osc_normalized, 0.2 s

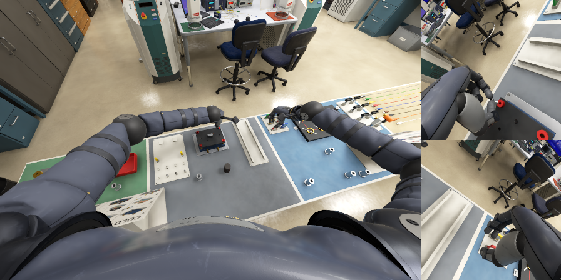R 576 -338 152, 0 0 -100, 97 24 0, 25, tips 15 27 125, 24 67 126, 6 66 125, -10 40 66, -22 39 60. L 612 -52 93, 0 1 -100, -96 27 1, 0, tips 17 -35 106, 19 -54 108, 6 -43 69, -10 -41 61, -21 -40 55. Base. Head 0 59. Camera 119 -1 735, 52 0 -85, -1 -100 0

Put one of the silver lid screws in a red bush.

[0.000, 0.000, 0.000, 0.000, 0.000, 0.000, 0.48, 0.000, 0.000, 0.000, 0.000, 0.000, 0.000, 0.000, 0.000, 0.000, 0.000, 0.000, 0.000, 0.000, 0.000, 0.000, 0.009, -0.006, -0.029, 0.000, 0.000, 0.000, 1.00, 0.000, 0.000, 0.000, 0.000, 0.000, 0.000, 0.000, 0.000, 0.000, 0.000, 0.000, 0.000, 0.000, 0.000, 0.000, 0.000, 0.000, 0.000, 0.000, 0.000]
